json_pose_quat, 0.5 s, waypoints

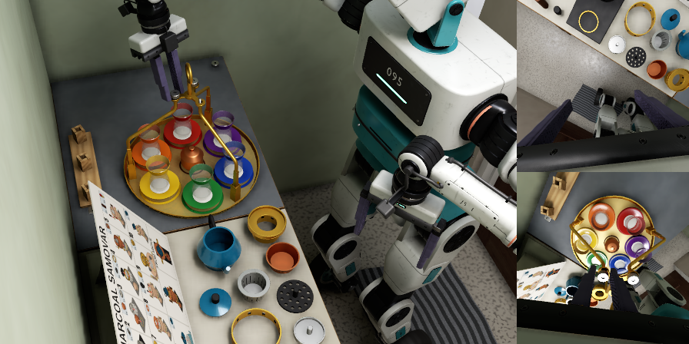R 493 -341 273, -6 23 -97, -96 -27 0, 28. L 300 240 259, 0 0 -100, 43 -90 0, 128. Base. Camera 957 722 1352, -36 -53 -76, -86 51 5
{"right": {"position": [0.493, -0.341, 0.273], "rotation": [0.075, -0.791, 0.600, 0.096], "gripper": 0.028}, "left": {"position": [0.300, 0.240, 0.259], "rotation": [0.001, -0.975, -0.222, 0.000], "gripper": 0.128}, "base": [0.000, 0.000, 0.000]}

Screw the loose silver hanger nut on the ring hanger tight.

{"right": {"position": [0.498, -0.337, 0.273], "rotation": [0.017, -0.983, 0.137, 0.119]}}
